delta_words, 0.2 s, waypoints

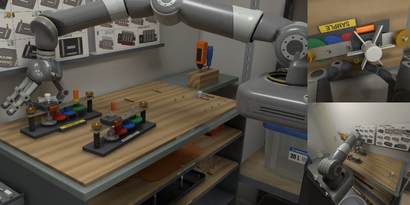R -365 426 1179, -10 99 2, -79 -7 -61, 32, tips 0 -29 158, 30 122 159, 0 26 160, -30 122 160. Base. Camera 1375, 1 32 95, 100 -4 0

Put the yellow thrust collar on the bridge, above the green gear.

R left 1 down 10 away 1 tipaway 0 close 1t500500500i500504496m500500500r500504496 B500500500
